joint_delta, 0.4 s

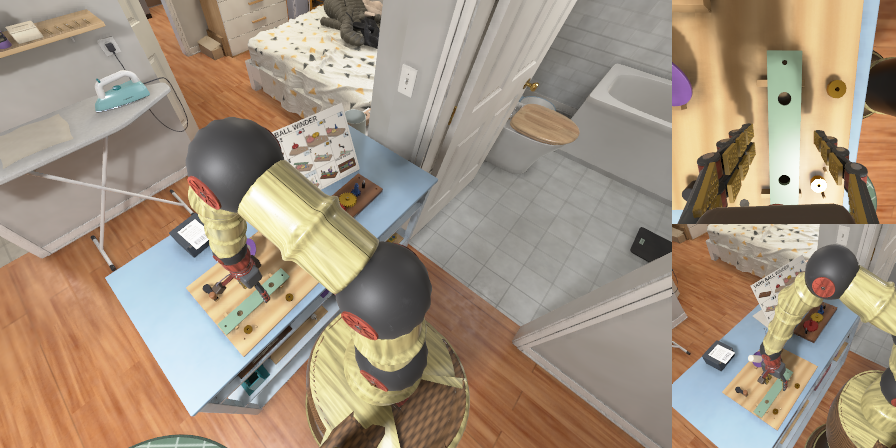R joints -12 13 44 104 -1 20 97, 457 93 69, -1 -1 -100, -99 -12 1, 78. Torso joints 347. Base. Camera 29 145 966, 41 -39 -83, -68 -73 0

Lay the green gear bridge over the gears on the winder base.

R481504503497528492517500 B500500500
